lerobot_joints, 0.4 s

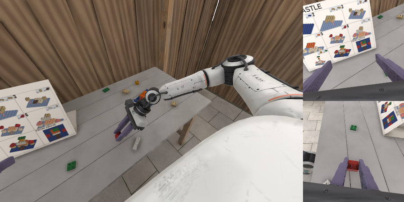R joints 78 50 -105 107 -74 30 -44, 436 -53 69, 10 70 -70, 99 -14 0, 30. L joints 1 34 20 129 -127 83 -7, 486 324 190, 72 -27 -64, -35 -94 0, 128. Torso joints 310. Base. Camera 137 -45 561, 58 -39 -72, -55 -83 0
{"right_j1.pos": 77.6, "right_j2.pos": 50.3, "right_j3.pos": -105.2, "right_j4.pos": 106.9, "right_j5.pos": -73.8, "right_j6.pos": 29.6, "right_j7.pos": -43.8, "right_grip.pos": 24, "left_j1.pos": 0.9, "left_j2.pos": 33.9, "left_j3.pos": 20.0, "left_j4.pos": 129.1, "left_j5.pos": -127.2, "left_j6.pos": 83.3, "left_j7.pos": -7.2, "left_grip.pos": 100, "t1.pos": 310.1, "forward.pos": 0.0, "left.pos": 0.0, "turn_left.pos": 0.0}

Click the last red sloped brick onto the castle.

{"right_j1.pos": 82.0, "right_j2.pos": 62.3, "right_j3.pos": -111.9, "right_j4.pos": 117.7, "right_j5.pos": -98.4, "right_j6.pos": 21.9, "right_j7.pos": -12.6, "right_grip.pos": 0, "left_j1.pos": 0.9, "left_j2.pos": 33.9, "left_j3.pos": 20.0, "left_j4.pos": 129.1, "left_j5.pos": -127.3, "left_j6.pos": 83.3, "left_j7.pos": -7.2, "left_grip.pos": 100, "t1.pos": 310.1, "forward.pos": 0.0, "left.pos": 0.0, "turn_left.pos": 0.0}
